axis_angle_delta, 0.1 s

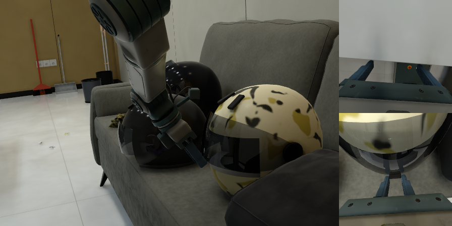R 323 -660 119, -3 -52 -85, -100 4 1, 30. L 474 239 366, 0 0 -100, 0 -100 0, 110. Camera -561 -307 469, 92 -30 -23, -33 -94 -8

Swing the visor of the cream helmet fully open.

right position: 0.0 -0.2 4.2; rotation: 1.00 -0.06 0.00 12.0; gripper: 1.9
left position: 0.0 0.0 0.0
